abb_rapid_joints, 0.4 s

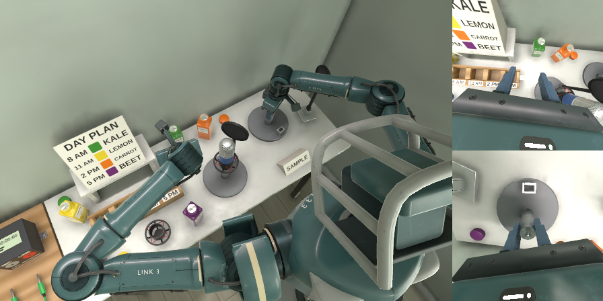R joints 86 15 -100 68 -90 78 -166, 546 -65 83, 0 1 -100, -64 77 0, 28. L joints 130 81 -120 140 -110 81 68, 397 316 258, 54 13 -83, 15 -99 -5, 48. Torso joints 345. Base. Camera 3 292 1040, 41 -14 -90, -28 -96 2
T_ROB_R: MoveAbsJ [85.6,14.9,-100.1,67.8,-89.7,77.5,-166.3], vmax, fine, tool0;
T_ROB_R: g_MoveTo 27.6;
T_ROB_L: MoveAbsJ [130.4,80.6,-119.9,139.7,-110.4,81.2,67.6], vmax, fine, tool0;
T_ROB_L: g_MoveTo 47.9;
Set_torso [345.4];
Set_base [0.0,0.0,0.0];

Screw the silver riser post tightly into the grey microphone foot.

T_ROB_R: MoveAbsJ [85.5,14.8,-100.0,67.9,-90.1,77.7,-134.9], vmax, fine, tool0;
T_ROB_R: g_MoveTo 19.6;
Set_base [-0.1,0.0,0.0];
